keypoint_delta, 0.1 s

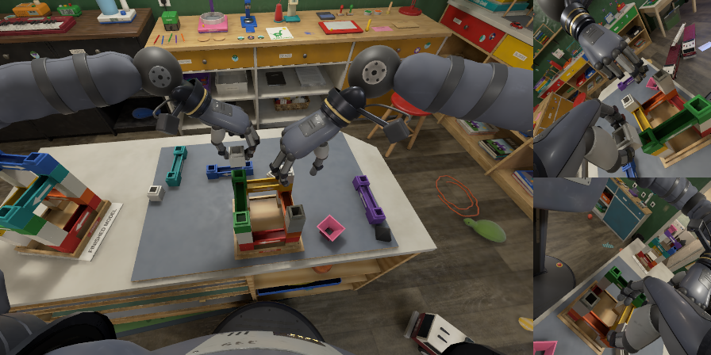R 69 366 285, 1 100 1, -95 1 -30, 51, tips 15 14 125, 24 80 125, 6 80 126, -10 41 65, -22 39 59. L -69 375 353, 1 100 1, -99 1 -12, 30, tips 15 -23 124, 24 -68 125, 7 -69 125, -10 -42 56, -22 -42 51. Base. Head 4 53. Camera 609, 0 80 60, 100 0 0

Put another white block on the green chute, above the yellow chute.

R506497558501500510499500490t500500500i500500501m500501500r500500501l500500500 L500508482514500500486501496t502477494i499511497m499511496r500500501l500500500 B500500500 E499500
